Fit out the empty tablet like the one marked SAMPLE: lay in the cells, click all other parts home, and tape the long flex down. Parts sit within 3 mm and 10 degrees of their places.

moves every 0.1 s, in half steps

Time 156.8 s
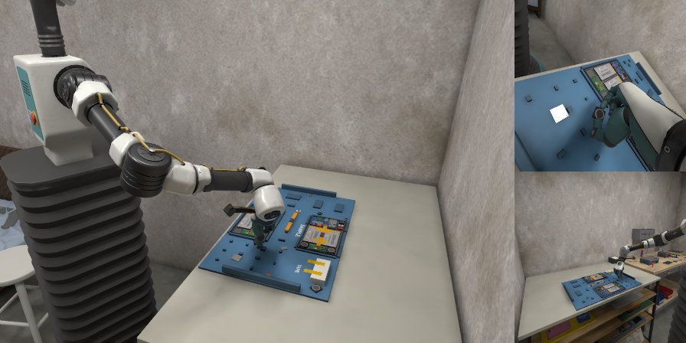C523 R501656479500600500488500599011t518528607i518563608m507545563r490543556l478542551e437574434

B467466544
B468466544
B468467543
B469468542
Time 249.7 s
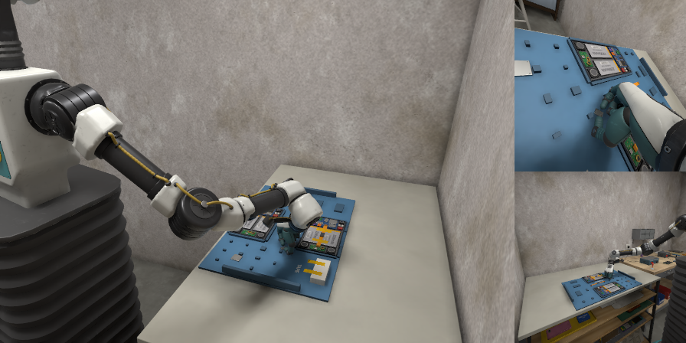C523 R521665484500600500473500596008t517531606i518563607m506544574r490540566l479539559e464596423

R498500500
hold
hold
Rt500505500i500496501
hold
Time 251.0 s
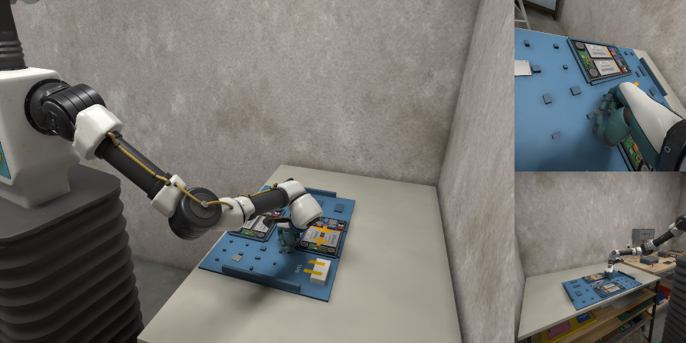C523 R522665484500600500473500596001t518535605i519559607m506544572r490540564l478539558e464596423

R496490498t500503499m500500497r500501498
R496480498m500500497r500501498l500501498
R498470502t500505498i500496498m500500497r500501498l500501498
R496462508500508500500i500495498m500500497r500501497
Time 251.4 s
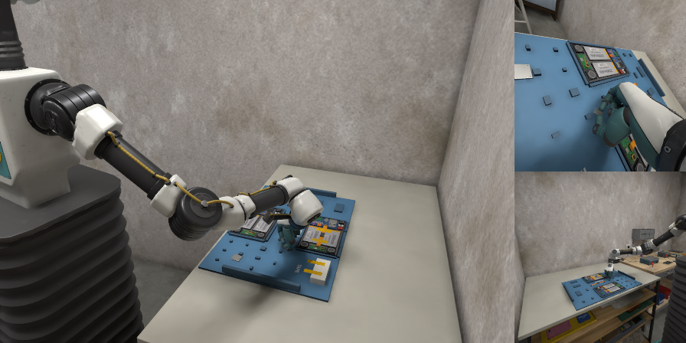C523 R521662484500600500474500596001t517535606i518558607m506544568r490541561l479540555e464595421

R493460518500520500500t501506498m500500497l500501498
R488470531500536500500t501507497i501494497m500500497r500501498
R485484545500550500500t501508496i501493496r500501498l500501498
R482494559500562500500m500501498r500501498l500501498
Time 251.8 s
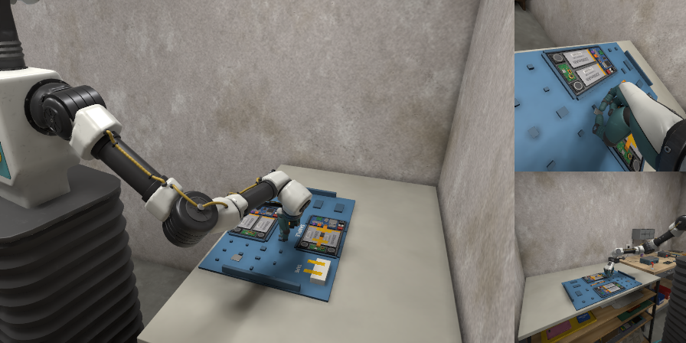C523 R520657491500600499501501600001t518535606i518558608m507544565r490542558l478541553e463595416

R480496569500572500500
R477498573500578498500m500501498r499501498
R479496575502580498500
R479496575500582498500
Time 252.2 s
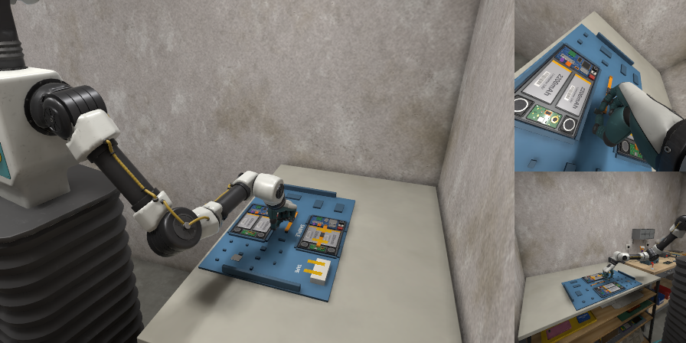C523 R516657505500600500551500586002t518535606i518558608m507545563r490543556l478542552e452608423

R481496573500580500500
R479498573500580500500
R479500573498580500500
R477500573498580500500
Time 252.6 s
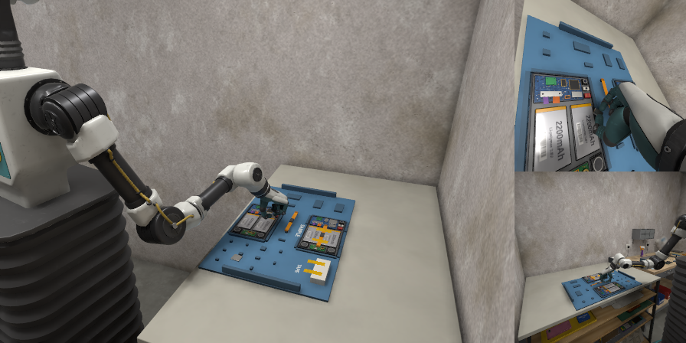C523 R512657519499600501589500546002t518535606i518558608m507545563r490543556l478542551e438618446

R477498573498580500500
R477498573498580500500
R480500571498580500500
R482506565498572498500
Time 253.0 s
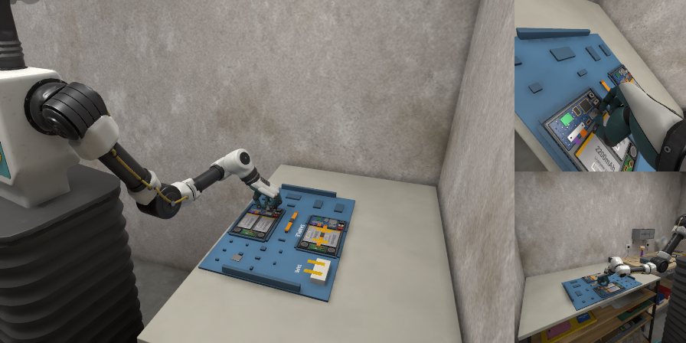C523 R509657533499600500600501493002t518535606i518558608m507545563r490543556l478542551e430614472

R483510555498562498500
R486512539500544498500
R490510525500530498500
R495506510
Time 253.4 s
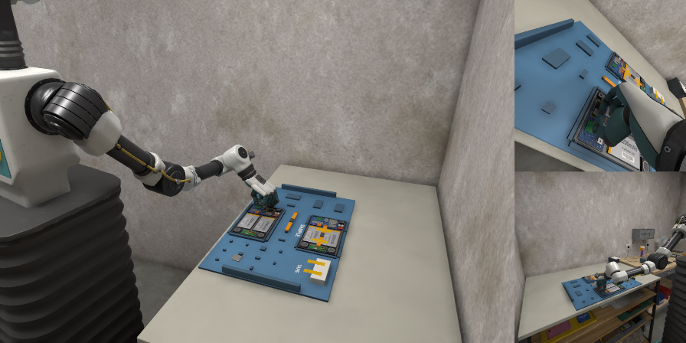C523 R507660541501600499594499465002t518535606i518558608m507545563r490543556l478542551e431604487

hold
hold
hold
hold
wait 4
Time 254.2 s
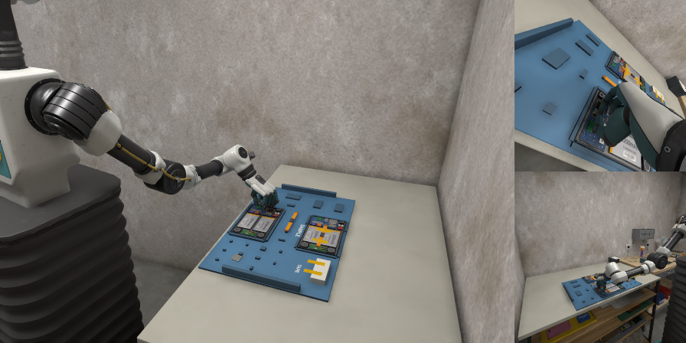C523 R507661541500600500594499465002t518535606i518558608m507545563r490543556l478542551e431603488

R494500500502498500500
R494506498502494500500
R494508498
R496506498
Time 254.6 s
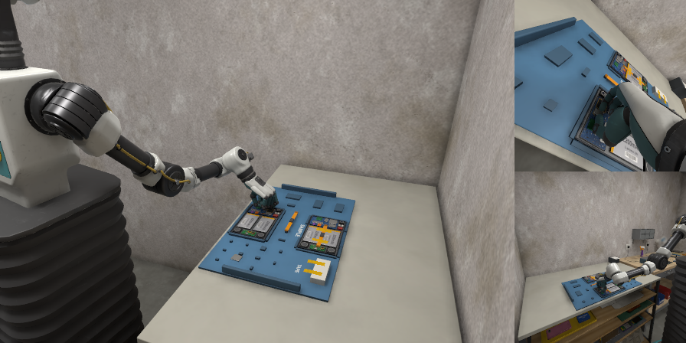C523 R506662541500600500594500467002t518535606i518558608m507545563r490543556l478542551e430605487

hold
R496500500
hold
hold
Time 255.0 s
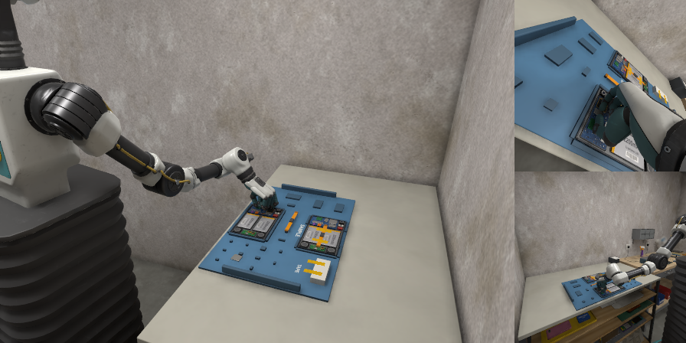C523 R506663541500600501594500467002t518535606i518558608m507545563r490543556l478542551e430604487

R498498500
hold
hold
Rt501504498i501496498
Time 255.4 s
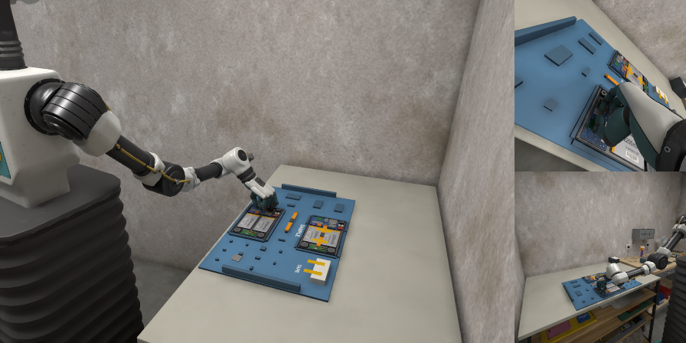C523 R506663541500600501594500467002t517535606i518558608m507545563r490543556l478542551e431604487

Rt501500500i500499500
Rt500498500i500502500
Rt500497500
Ri500502500
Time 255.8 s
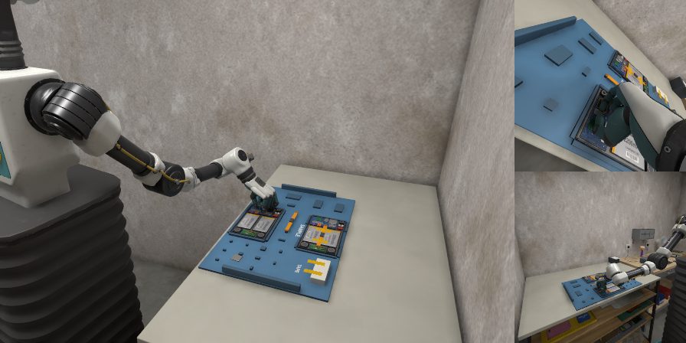C523 R506663541500600501594500467004t517534605i518560608m507545563r490543556l478542551e431604487

Rt500498501
R496492500
R496484500t500498501
R488482501503500508500
R476488504507500522500t500500501i499501500m500499505r500498503l500498503
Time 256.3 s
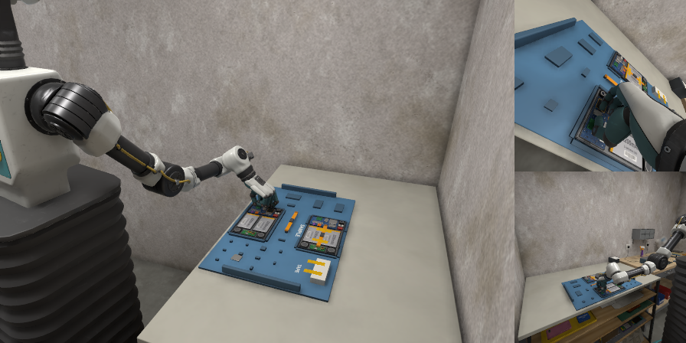C523 R505661541498600501594502467006t517532606i518560608m507545563r490543556l478542551e430605487

R474496504508500525500t500501500m500498507r500499503l500499503
R484500503505500514500i500501500m500498507r500498506l501498505
R492508499500500506500m500500506r500500504l501500503
R496516498498500504500m500500502r500500504l500500503
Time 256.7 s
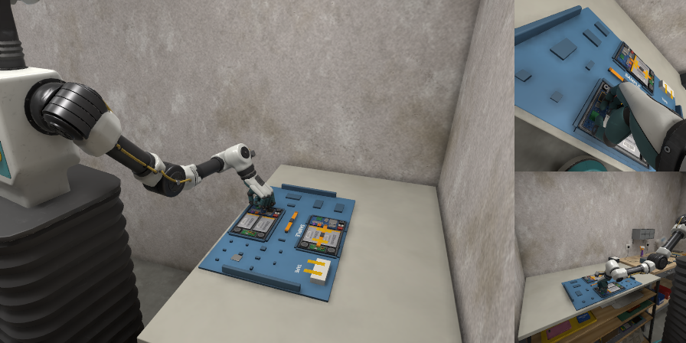C523 R502661542487599505594514467004t517533606i518561607m507543571r490541562l478540556e431604487

R494526496498500506500m500500502r500500502l500500502
R492536496m500500502r500500502
R488538495498500506500i499503504r500499501
Rr500499501l501500501
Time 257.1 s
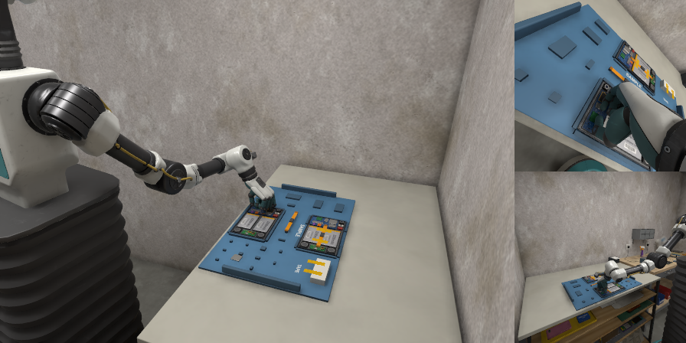C523 R502663541486599505593514467003t517533606i519558603m507543574r490541565l478540558e433603488

Ri498505508
Rt500499501i498506508
R486534497i498507509
R486532497t500497501i497511510
R488518499498498504500t500497501i497512510
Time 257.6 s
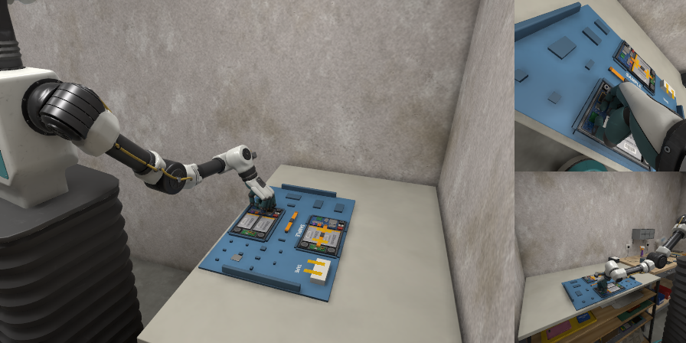C523 R503663541487599505593514467004t517531606i519558604m507543574r490540565l479540559e433603488

R490502501500498502500t500497501i497514511
R492496503500500500500t500499500i497514510
R494490502i497513507
R498482500t500501499i498512504
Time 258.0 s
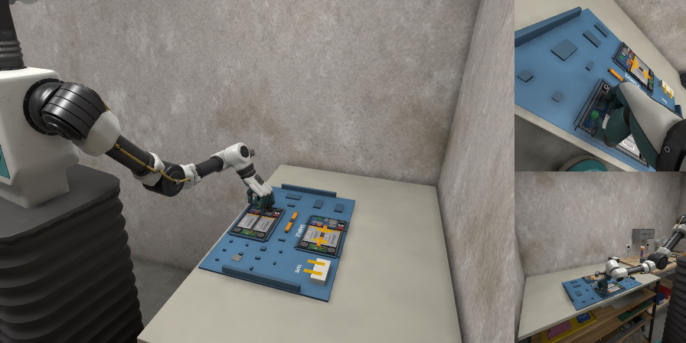C523 R501660542487599505593514467011t517530607i517567612m507543574r490540565l479540559e431604487

R500474496
R509476491498500498500i500503500
R517484481i501493495r500500501
R532492468498500494500i502491495l500499500
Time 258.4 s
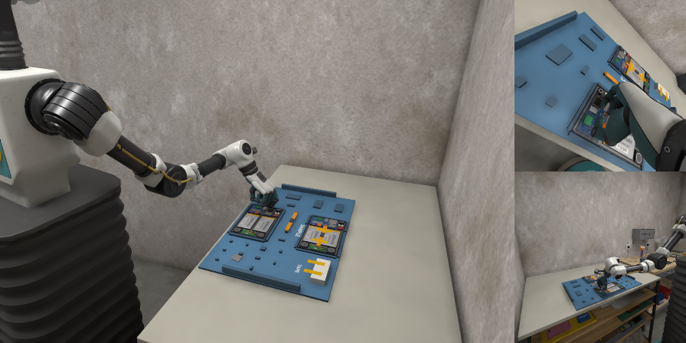C523 R504657540488599504594513467011t517530606i517568611m507543574r490540566l479540559e432605486

R549494455497502492500i501493496
R568496444497502490500i501497498
R576498437497502488500
R572496438497502488500
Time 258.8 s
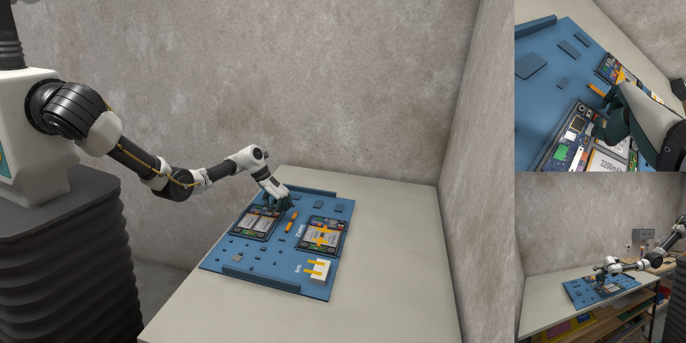C523 R519657529495600502594505466008t517531606i518564608m507543574r490540566l478539559e438605480

R560496446497502490500
R542500463496502494500
R528504474498502496500
R513502489
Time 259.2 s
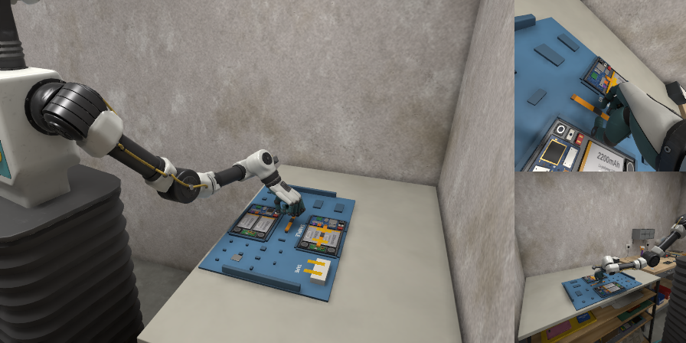C523 R527658522499600500593501465008t517531606i518564608m507543574r490540566l478539559e443605477

R502498494500500498500
hold
hold
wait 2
R502506496
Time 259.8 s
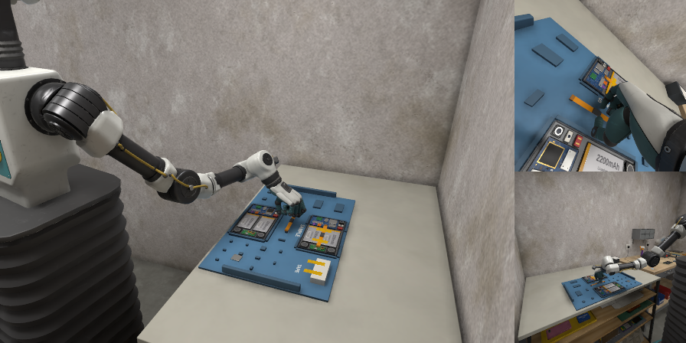C523 R528658521500600500594501465008t517531606i518564608m507543574r490540566l478539559e444605476

R508514495
R508518495
R504514496
R498508498
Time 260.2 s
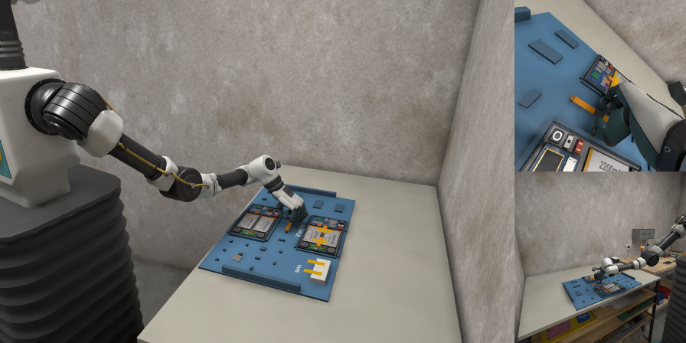C523 R529662520499600500594501465008t517531606i518564608m507543574r490540566l478539559e445604477

R498502500
hold
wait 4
R496494498
hold
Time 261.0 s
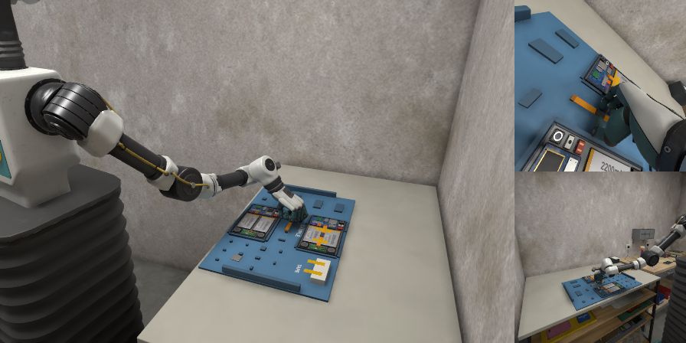C523 R529663521500600500594501465008t517531606i518564608m507543574r490540566l478539559e445603477

hold
hold
Rt500503500i500495500
hold
Rt500503500i500495500
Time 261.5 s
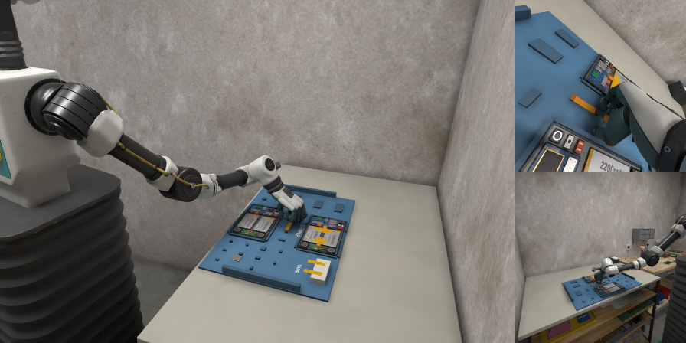C523 R529663520500600500594501465004t517533606i518560608m507543574r490540566l478539559e445604477

Rt500502500i501495500
Rt500502500i501495500
Rt500498500i500499500
Rt500502499i500497498m500500499r500500499
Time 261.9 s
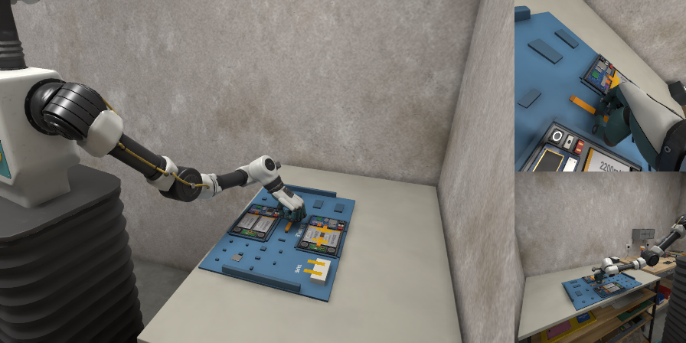C523 R529662520500600500594500465002t517534606i519557608m507543574r490540566l478539559e445604477

Rt501503498m500500497r500500497l501501498
R496494500
R496490500t501505498i501495498m500500497r500500497l501500497
R496484498t500505498m500500497r500500497l500500498
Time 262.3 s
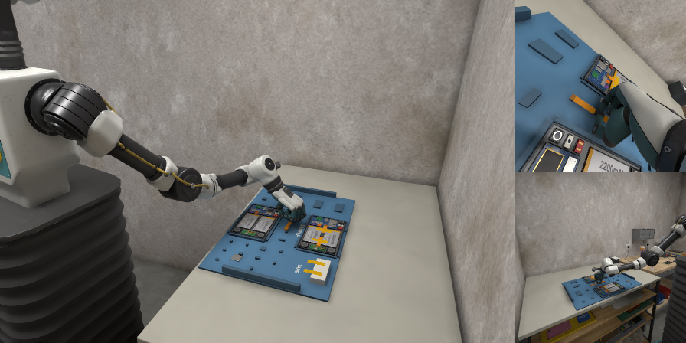C523 R529662520500600500594501465001t518534606i518557608m507543571r490540563l479539557e445604477

R498476498t500506497i501494497m500500497l500500498
R492472498t500507496i501493496m500500497r500501498l500501498
R480472497
R462482498t501509496i502491496m500501498r500501498l500501498
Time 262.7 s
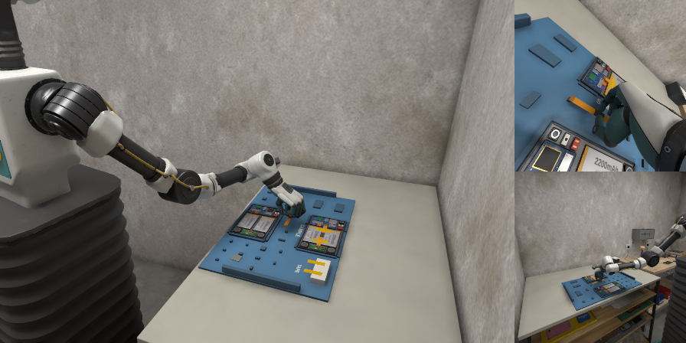C523 R528658520500600500594501465001t517534606i518557608m507544567r490541560l478540554e444605475

R442490496
R424496495t501510495i502490494m500501498r500501498l500501498
R408496492498502500500
R406496494m500500498r500501498
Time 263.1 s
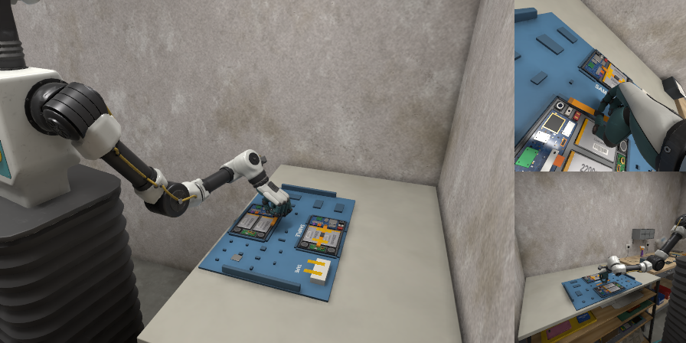C523 R514657519500600500593500464002t517534607i519556609m507545565r490542558l478541552e434613470

R412498494
R430502496500500500500
R452508495m500500499r500501499l500500499
R472508496
